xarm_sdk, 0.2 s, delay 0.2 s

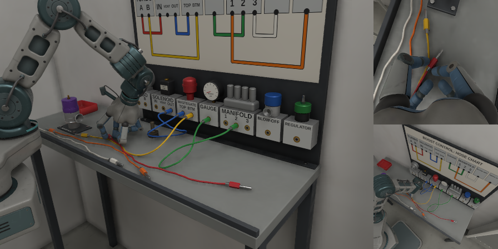R 483 184 11, -18 48 -86, 92 -22 -31, 34, tips 0 -32 157, 0 0 150, 0 20 124, -21 0 124. Base. Camera 60 -771 431, 57 74 -36, 78 -63 -5
arm.set_servo_cartesian([483.1, 184.0, 11.5, -160.1, -23.6, 68.3])
arm.set_gripper_position(179)
arm.move_thumb(0.0, -32.4, 157.3)
arm.move_index(-0.3, 0.0, 150.3)
arm.move_middle(0.0, 20.4, 124.0)
arm.move_ring(-20.7, 0.0, 124.4)
base.move(0.0, 0.0, 0.0)

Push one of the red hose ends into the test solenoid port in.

arm.set_servo_cartesian([487.9, 192.1, 8.7, -160.2, -23.6, 68.2])
arm.set_gripper_position(182)
arm.move_thumb(0.0, -32.5, 157.3)
arm.move_index(0.0, 0.0, 150.2)
arm.move_middle(0.0, 21.2, 124.7)
arm.move_ring(-20.5, 0.0, 123.9)
